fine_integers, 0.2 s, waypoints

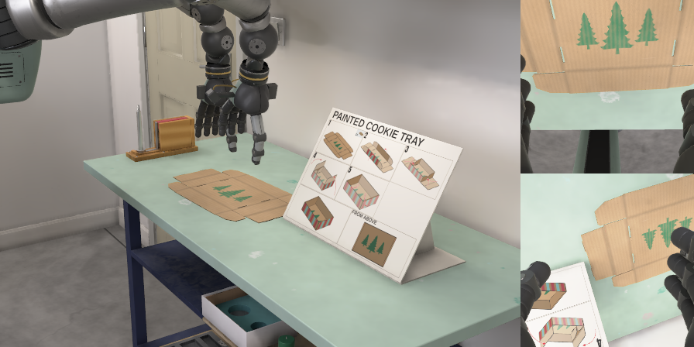R 522 -209 193, -1 27 -96, 0 96 27, 102, tips 0 -60 145, 23 60 147, 0 60 147, -23 60 147. L 559 0 145, -1 0 -100, 0 -100 0, 126, tips 0 76 145, 23 -74 147, 0 -74 147, -23 -74 147. Base. Camera -144 -1538 628, 44 84 -32, 88 -47 0
52193,-20863,19312,-37,-30998,-4291,10217,0,-6005,14524,2303,5982,14652,0,5982,14652,-2303,5982,14652,55947,33,14515,-31399,22,82,12610,0,7574,14486,2303,-7408,14653,0,-7408,14653,-2303,-7408,14653,0,0,0

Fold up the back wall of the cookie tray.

52485,-19546,17312,-26,-30969,-4733,8853,0,-5405,14524,2303,4982,14652,0,4982,14652,-2303,4982,14652,56974,137,10020,-31423,10,0,12610,0,7575,14485,2303,-7408,14653,0,-7408,14653,-2303,-7408,14653,-3,12,-4
